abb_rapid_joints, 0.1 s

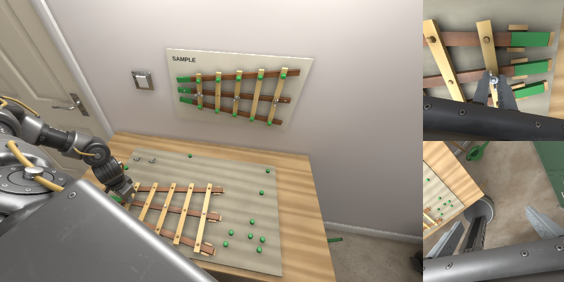R joints -29 140 46 109 -77 40 146, 453 -358 539, 0 0 -100, 0 -100 0, 110. L joints 48 83 -104 110 -37 -21 108, 237 530 51, 0 0 -100, -1 100 0, 15. Torso joints 926. Base. Head 33 47. Camera 117 43 782, 58 37 -73, 54 -84 0
T_ROB_R: MoveAbsJ [-29.3,140.0,45.6,109.4,-77.2,40.5,146.2], vmax, fine, tool0;
T_ROB_R: g_MoveTo 110.0;
T_ROB_L: MoveAbsJ [47.9,83.3,-103.5,110.0,-36.8,-20.7,107.7], vmax, fine, tool0;
T_ROB_L: g_MoveTo 15.3;
Set_torso [925.5];
Set_base [0.0,0.0,0.0];
Set_head [32.7,46.6];

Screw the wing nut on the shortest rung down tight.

T_ROB_L: MoveAbsJ [48.3,83.2,-103.9,109.8,-37.1,-20.4,75.8], vmax, fine, tool0;
T_ROB_L: g_MoveTo 0.5;
Set_base [0.1,0.0,0.0];
